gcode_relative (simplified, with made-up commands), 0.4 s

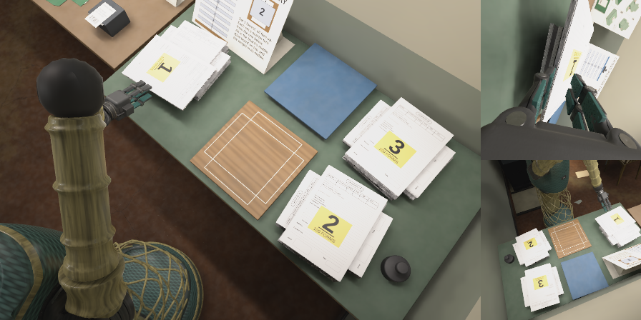R 737 90 119, 88 -20 -44, 43 -10 90, 31. Base. Camera 278 -555 1160, 30 19 -93, 38 -92 -7

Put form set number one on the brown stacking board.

G91 G1 X31.9 Y-9.4 Z-20.8 A-0.2 B-0.6 C0.0 S31.1
